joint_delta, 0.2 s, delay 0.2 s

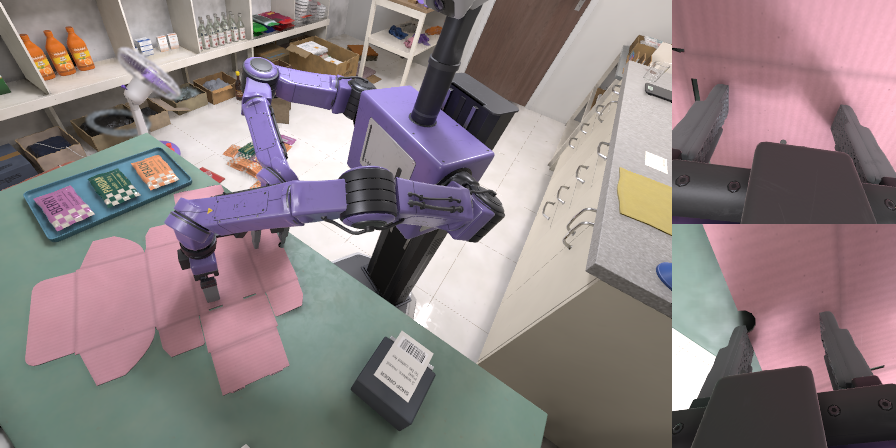R joints 100 23 77 108 -63 -93 25, 435 -12 824, 12 -1 -99, 99 -5 12, 62. L joints 115 -5 34 59 -12 -74 51, 602 41 815, 1 0 -100, -8 -100 0, 94. Torso joints 636. Base. Camera 598 493 1502, -39 -54 -74, -88 46 14

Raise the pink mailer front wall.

R520502519484527473495498 L485496497490498502497501 B500500500
